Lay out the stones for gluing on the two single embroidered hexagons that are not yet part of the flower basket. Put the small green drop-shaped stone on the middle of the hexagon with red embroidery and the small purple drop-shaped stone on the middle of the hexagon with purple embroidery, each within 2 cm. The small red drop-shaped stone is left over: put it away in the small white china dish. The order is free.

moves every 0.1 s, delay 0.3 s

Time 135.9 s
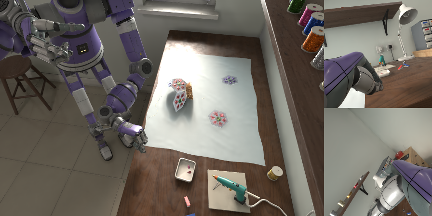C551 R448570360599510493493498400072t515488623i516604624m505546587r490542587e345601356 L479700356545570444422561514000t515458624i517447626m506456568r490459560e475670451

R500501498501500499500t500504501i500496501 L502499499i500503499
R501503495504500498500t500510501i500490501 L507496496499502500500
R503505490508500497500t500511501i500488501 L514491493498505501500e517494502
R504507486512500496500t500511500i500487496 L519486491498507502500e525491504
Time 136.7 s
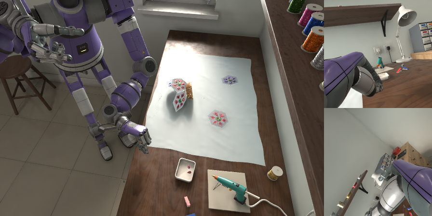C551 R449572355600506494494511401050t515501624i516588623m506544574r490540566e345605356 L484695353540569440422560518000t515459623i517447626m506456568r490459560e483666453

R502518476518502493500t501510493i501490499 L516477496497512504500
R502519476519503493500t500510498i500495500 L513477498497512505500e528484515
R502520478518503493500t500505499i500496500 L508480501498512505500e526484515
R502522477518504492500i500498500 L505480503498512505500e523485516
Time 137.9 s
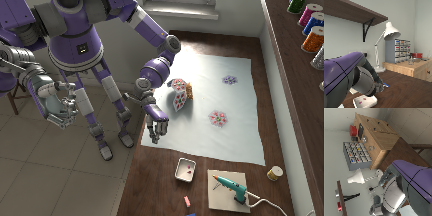C551 R451595328596484477497577436015t517525606i517567608m506543574r490540566e342619359 L493672353493565424428549549000t515459623i517447626m506456568r490459560e509652470

R495531483518506494500 L486495515497510509500
R494533483517507494500 L484496516497510509500e505495518
R494534484517507494500 L483497517497509510500e503497518
R493535486518507493500 L482500518497508510500e500501518
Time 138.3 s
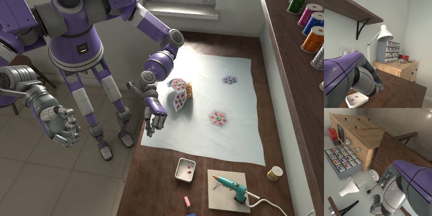C551 R449609318591482463502592460014t517527607i518567608m506543575r490540566e340624361 L487667359473559424431543558000t515459623i517447626m506456568r490459560e513649480

R492536487518508493500 L481502519497507511500e496505520
R491537488517508494500 L480503520497506511500e493507520
R492538489517508494500 L480506521498505512500e491510521
R491539490517509494500 L478509521498504513500e488513522
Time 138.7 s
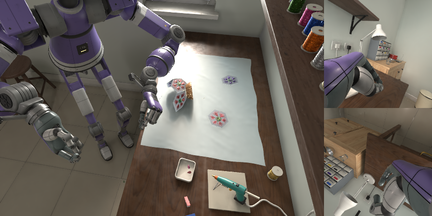C551 R446623312585484450509598484014t518527607i518567608m506543575r490540566e338629363 L479666366456551426433536565000t515459623i517447626m506456568r490459560e514649487

R490537491517509494500 L478510521498503513500
R489538493517509494500 L476513522499502513500
R489540495517509495500 L475515522499501513500
R489540496517509495500 L474515522500499513500
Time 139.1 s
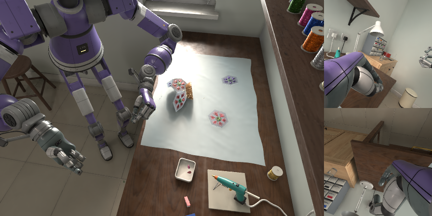C551 R443637307578490439516599503014t518527607i518567608m506543575r490540566e338632365 L471668374445542428432528568000t515459623i517447626m506456568r490459560e511652493

R489540497517510495500 L473515522500497512500
R488539499516510495500 L472513521500496511500e465519523
R487541500516510495500 L470510519500494511500
R487540501516510495500 L473503515499493509500
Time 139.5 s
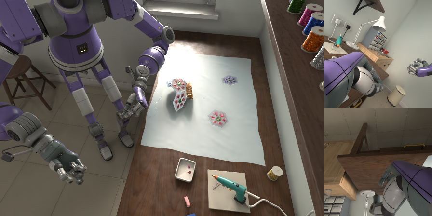C551 R438656304568501427527593527014t518527607i518567608m506543575r490540566e336638369 L460674384437529428428513568000t515459623i517447626m506456568r490459560e497662506

R487541503517511495500 L476497512499492508500
R488539505516511495500e497509508 L484493507498493505500
R488540507516511495500 L490491504497494503500
R487540508516511495500 L494492502497496501500
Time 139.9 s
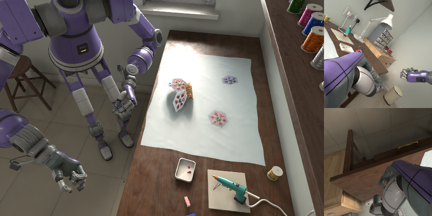C551 R432673304557515419539582542014t518527607i518567608m506543575r490540566e335643373 L448676391440519423421503562000t515459623i517447626m506456568r490459560e481669514

R486539509515511496500 L496494501498497501500
R487538510515511496500 L499497501
R487540512516512496500
R487538513515512496500
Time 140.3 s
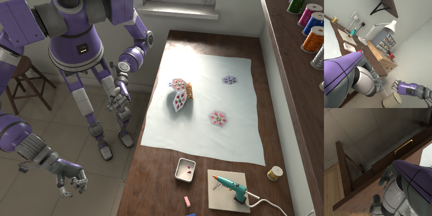C551 R426690307546530416552568552014t518527607i518567608m506543575r490540566e334648376 L445673393445514418417502556000t515459623i517447626m506456568r490459560e473671516

R487537515515511496500
R486537516515512496500
R487536517515512496500
R488536519515512496500e499508510
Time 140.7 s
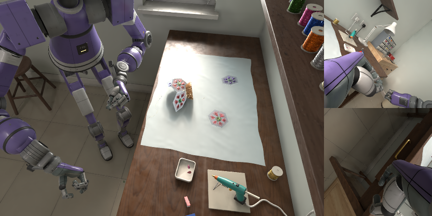C551 R420707312534546418565552556014t518527607i518567608m506543575r490540566e334653381 L445672393446514417416502555000t515459623i517447626m506456568r490459560e472671517

R488534519515512497500
R488535522515513497500 Li501502499
R488534523515513497500
R488533524515513497500
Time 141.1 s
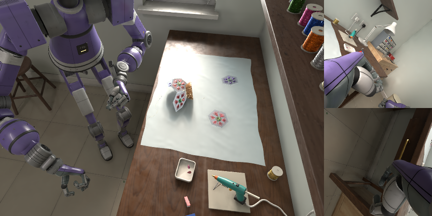C551 R415722319524561425577536553014t518527607i518567608m506543575r490540566e334657386 L445672393446514417416502555000t515459623i517447626m506456568r490459560e472671517

R489532524515513497500
R490532526515513497500
R490530527515513497500
R491529527514513497500 Li500503499
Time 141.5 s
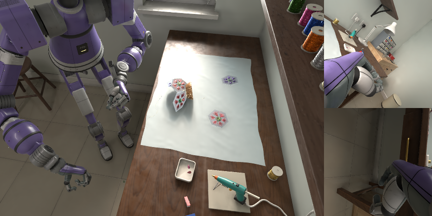C551 R409736329514576436587522544014t518527607i518567608m506543575r490540566e334661392 L445672393446514417416502555000t515458623i518447625m506456568r490459560e472671517

R491529528514514498500
R492528530515514498500
R492526530515513498500
R493524530514513498500
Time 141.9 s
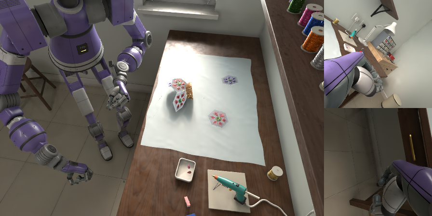C551 R405748339507586449594511532014t518527607i518567608m506543575r490540566e335664397 L445672393446514417416502555000t515458623i518447625m506456568r490459560e472671517

R494525532514514498500
R494524532514514499500
R496522532514514498500
R497519530513513499500
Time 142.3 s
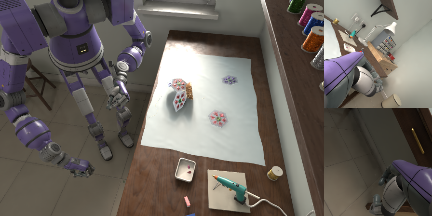C551 R402760354502595470599502512014t518527607i518567608m506543575r490540566e336669405 L445672393446514417416502555000t515458623i518447625m506456568r490459560e472671517

R497517528512511499500
R498514524510509499500
R499511519508508499500
R500507513505506500500
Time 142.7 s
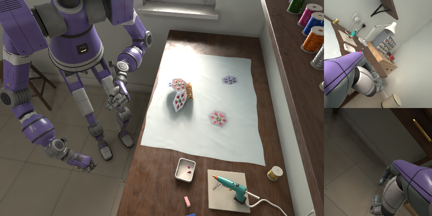C551 R400769368499599489600500493014t518527607i518567608m506543575r490540566e338672411 L445672393446514417416502555000t515458623i518447625m506456568r490459560e472671517

R499504508503503500500
hold
R500501501
hold
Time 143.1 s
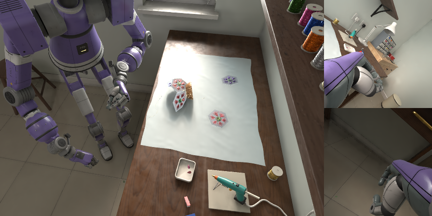C551 R400773375500600499599500483014t518527607i518567608m506543575r490540566e339673414 L445672393446514417416502555000t515458623i518447625m506456568r490459560e472671517

hold
R500501500 L500501500
R499504501e499503499 L499504500i500504499e492505502
R499510502501501500500e498508499 L499510500e481512505
R499515502e498514499 L499516500501500501500e476518506
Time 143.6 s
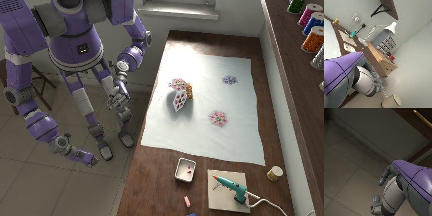C551 R400774376500600500599500483014t518527607i518567608m506543575r490540566e339673414 L445672393446514417416502555000t515458623i518447625m506456568r490459560e472671517

R499519501e499519499 L500520500e476521506
R499524500e502522500 L500524500e476522505
R500527500e504523499 L500526500e477521504
R501526500e504523499 L500526500e481521503
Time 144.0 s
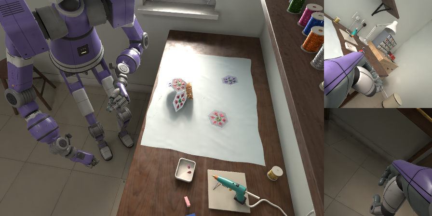C551 R399778377500600501598500482014t518527607i518567608m506543575r490540566e339676414 L444676393446514417416501555000t515458623i517447626m506456568r490459560e466675518

R500523500e501521499 L500523500e487520502
R500521500e501521500 L500521500e490520501
R500521499e501520500 L500521500i500503499e491519501
R500520499e501520499 L500520500e492519501
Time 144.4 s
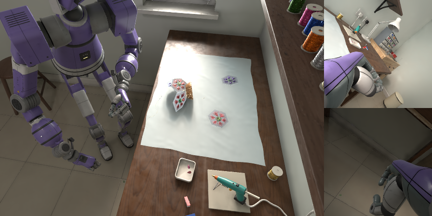C551 R399789377500600501598500482014t518527607i518567608m506543575r490540566e340688413 L444688393446514417416501555000t515458623i517447626m506456568r490459560e456686520

R500522500e501520499 L500522500e493519501
R500521500e500520499 L500520500i501503499e494519500
R500522500e501521499 L500522500e494519500
R500522499e502521499 L500522500e493519500
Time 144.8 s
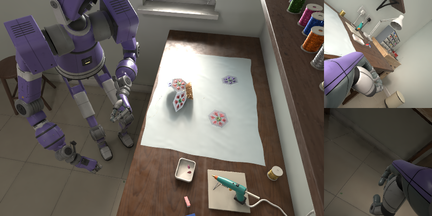C551 R399798377500600501598500482014t518527607i518567608m506543575r490540566e341696413 L444696393446514417416501555000t514458623i517447625m506456568r490459560e453694520

R500521499e501520499 L500521500e494518500
R500521500e501520499 L500522500e495519500
R500522500e500521498 L500522500e496519499
R500523500e501521498 L500523500e495519499
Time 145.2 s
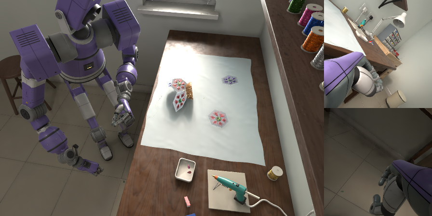C551 R399807377500600501598500482014t518527607i518567608m506543575r490540566e342705413 L444705393446514417416501555000t514458623i518447626m506456568r490459560e450702520

R500522500e500521498 L500521500e496519499
R500521499e499521499 L500521499e496519499
R501521499e500521498 L500521499e496519499
R501522499e500521498 L500522500e496519499
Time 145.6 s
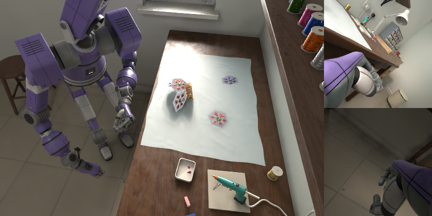C551 R399815377500600501598500482014t518527607i518567608m506543575r490540566e342711412 L444713393446514417416501555000t514458623i518447626m506456568r490459560e449707520

R501520499e498520498 L500519500e496518500
R501516499e494519498 L500517500e496519500
R501510499499500500500e493514499 L500511500499500499500e497515500
Re496507500 Le497508500
